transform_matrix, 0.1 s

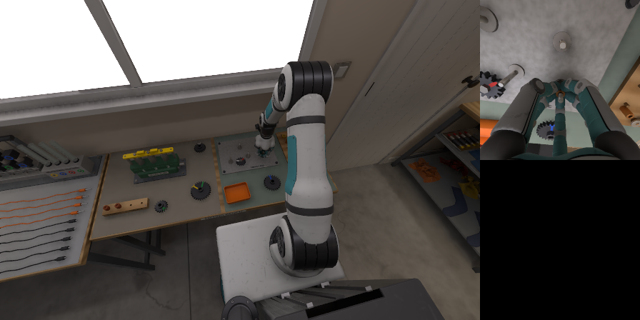R 574 -79 28, 0 0 -100, -69 -72 0, 11, tips 0 -12 146, 13 -4 146, 8 11 146, -8 11 146, -12 -4 146. Base. Head -12 56. Camera 12 172 854, 55 -12 -83, -21 -98 0
matrix: 0.720 -0.694 0.000 0.574 -0.694 -0.720 -0.001 -0.079 0.000 0.001 -1.000 0.028; gripper: 0.011; thumb: 0.000 -0.012 0.146; index: 0.013 -0.004 0.146; middle: 0.008 0.011 0.146; ring: -0.008 0.011 0.146; little: -0.012 -0.004 0.146
base: 0.000 0.000 0.000
head: -0.208 0.978

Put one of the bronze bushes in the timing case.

matrix: 0.720 -0.694 -0.001 0.574 -0.694 -0.720 0.000 -0.079 -0.001 0.001 -1.000 0.026; gripper: 0.013; thumb: 0.000 -0.013 0.146; index: 0.014 -0.004 0.146; middle: 0.008 0.012 0.146; ring: -0.008 0.012 0.146; little: -0.013 -0.004 0.146
head: -0.210 0.978
